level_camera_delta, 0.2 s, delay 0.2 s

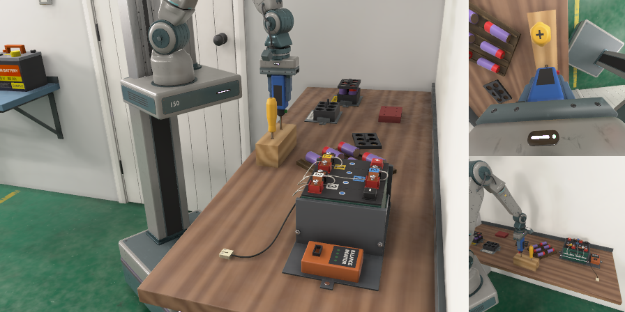R 118 405 1371, 0 100 0, -91 0 41, 42. Base. Camera 583, -2 40 92, 100 6 0

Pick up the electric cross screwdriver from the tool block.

R496431503500500500490 B500500500
